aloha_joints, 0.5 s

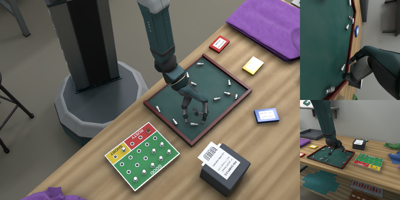R joints -22 82 84 -41 -57, 655 220 35, 61 -29 -73, 44 90 1, 22, tips 15 21 124, 15 73 125, 6 44 74. Torso joints 840. Camera 1164 -145 1133, -50 19 -84, 38 93 -1
[-0.385, 1.431, 1.468, -0.707, -0.989, 0.23, 0.015, 0.021, 0.124, 0.015, 0.073, 0.125, 0.006, 0.044, 0.074, 0.840]

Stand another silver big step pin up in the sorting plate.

[-0.386, 1.476, 1.423, -0.706, -1.001, 0.23, 0.015, 0.021, 0.124, 0.015, 0.072, 0.125, 0.006, 0.044, 0.073, 0.840]
